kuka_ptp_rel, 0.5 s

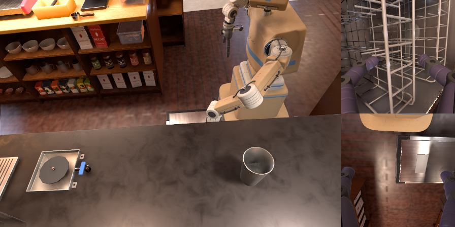R joints 141 -12 -83 94 -84 38 110, 283 22 797, 0 0 -100, 0 100 0, 126, tips 0 -74 146, 0 74 147. L joints 97 53 -127 77 -56 -38 -156, 458 631 506, 23 65 -72, -1 -74 -67, 60, tips 0 38 147, 0 -38 147. Torso joints 197. Camera 551 1156 1646, 8 -60 -79, -99 1 -10

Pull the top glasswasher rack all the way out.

R: PTP_REL {A1 -0.01, A2 0.04, A3 0.04, A4 0.08, A5 0.00, A6 -0.02, A7 0.05}
L: PTP_REL {A1 -6.06, A2 -3.81, A3 -0.55, A4 -7.82, A5 6.50, A6 2.13, A7 -1.82}
L: GRIP(59.9)
